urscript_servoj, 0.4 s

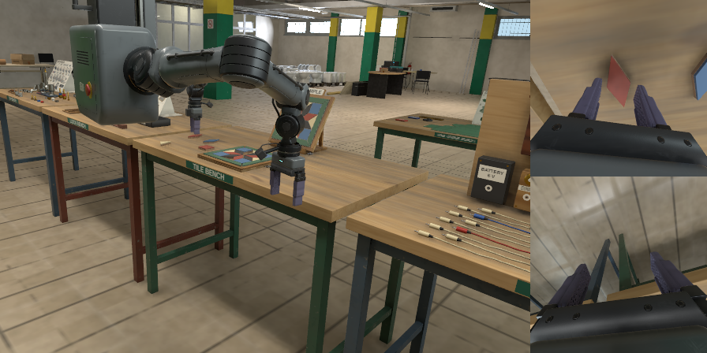R joints -24 100 8 122 -72 0 125, 332 -450 55, 0 0 -100, 0 100 0, 94. L joints 95 42 -135 36 -66 35 -100, 564 592 36, 0 0 -100, -17 -99 0, 51. Torso joints 403. Base. Camera -388 -1309 460, 57 76 -30, 81 -59 5
servoj([-0.4200, 1.7494, 0.1469, 2.1299, -1.2490, -0.0070, 2.1795]) # right
rq_move(0) # right
servoj([1.6577, 0.7358, -2.3484, 0.6328, -1.1539, 0.6070, -1.7392]) # left
rq_move(117) # left
set_torso([0.403])
set_base([0.000, 0.000, 0.0000])

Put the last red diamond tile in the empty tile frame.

servoj([1.6287, 0.7229, -2.3484, 0.6097, -1.1322, 0.6161, -1.7307]) # left
set_base([0.000, 0.000, -0.0001])
